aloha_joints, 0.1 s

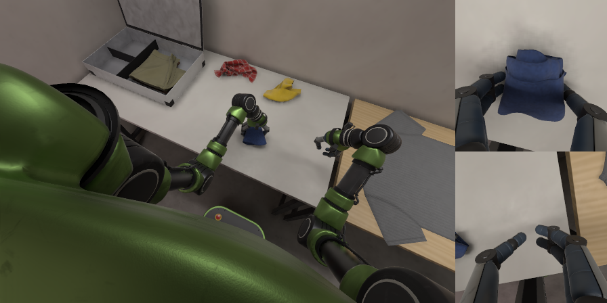R joints 6 13 112 43 -106 109, 557 -198 128, 18 0 -98, -17 -98 -3, 14, tips 0 -16 146, 12 15 146, -12 15 146. L joints -6 13 94 35 -87 120, 566 110 23, 1 0 -100, 34 -94 0, 83, tips 0 51 146, 12 -49 146, -12 -50 147. Torso joints 598. Base. Head 26 64. Camera 89 27 782, 39 19 -90, 44 -90 0
[-0.098, 0.228, 1.641, 0.618, -1.524, 2.092, 0.65, 0.000, 0.051, 0.146, 0.012, -0.049, 0.146, -0.012, -0.050, 0.147, 0.108, 0.230, 1.947, 0.748, -1.846, 1.909, 0.11, 0.000, -0.016, 0.146, 0.012, 0.015, 0.146, -0.012, 0.015, 0.146, 0.598, 0.000, 0.000, 0.000, 0.454, 1.124]

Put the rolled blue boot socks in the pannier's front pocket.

[-0.098, 0.228, 1.640, 0.617, -1.523, 2.092, 0.49, 0.000, 0.039, 0.146, 0.012, -0.036, 0.146, -0.012, -0.039, 0.147, 0.108, 0.230, 1.947, 0.748, -1.846, 1.909, 0.11, 0.000, -0.016, 0.146, 0.012, 0.015, 0.146, -0.012, 0.015, 0.146, 0.598, 0.000, 0.000, 0.000, 0.454, 1.124]
